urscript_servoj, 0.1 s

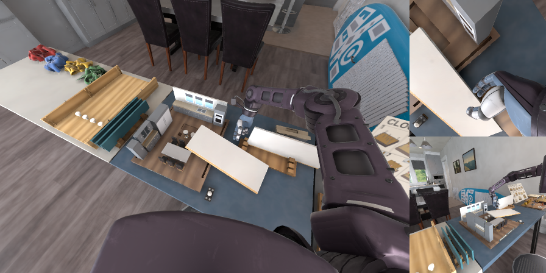R joints 87 17 -125 58 127 -74 36, 466 -77 96, -86 14 -49, 49 -1 -87, 30, tips 12 18 105, 20 61 105, 5 61 105, -8 34 56, -18 33 50. Torso joints 681. Base. Head 10 58. Camera 119 10 627, 52 9 -85, 17 -98 0
servoj([1.5123, 0.2938, -2.1758, 1.0197, 2.2202, -1.2983, 0.6288])
rq_move(161)
set_thumb([0.012, 0.018, 0.105])
set_index([0.020, 0.061, 0.105])
set_middle([0.005, 0.061, 0.105])
set_ring([-0.008, 0.034, 0.056])
set_little([-0.018, 0.033, 0.050])
set_torso([0.681])
set_base([0.000, 0.000, 0.0000])
set_head([0.1751, 1.0115])

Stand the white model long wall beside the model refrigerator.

servoj([1.5081, 0.2907, -2.1753, 1.0121, 2.2189, -1.2977, 0.6266])
rq_move(162)
set_ring([-0.008, 0.034, 0.055])
set_little([-0.017, 0.033, 0.050])
set_base([0.000, 0.000, 0.0001])
set_head([0.1731, 1.0115])
